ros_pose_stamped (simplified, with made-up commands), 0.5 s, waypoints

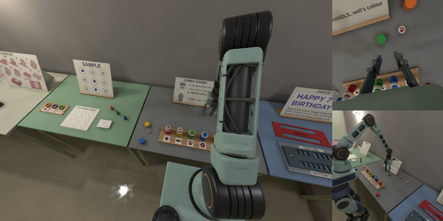R 505 -43 89, 0 0 -100, 1 -100 0, 44. Base. Camera -9 149 772, 57 11 -81, 19 -98 0
pose: {position: {x: 0.5050, y: -0.0428, z: 0.0887}, orientation: {x: -1.000, y: -0.003, z: 0.001, w: 0.001}}
gripper: {position: 0.0437}
base: {forward: 0.0000, left: 0.0000, turn_left: 0.000}

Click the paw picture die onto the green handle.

pose: {position: {x: 0.5738, y: -0.1164, z: 0.0537}, orientation: {x: -1.000, y: -0.003, z: -0.003, w: 0.000}}
base: {forward: -0.0001, left: 0.0000, turn_left: 0.000}
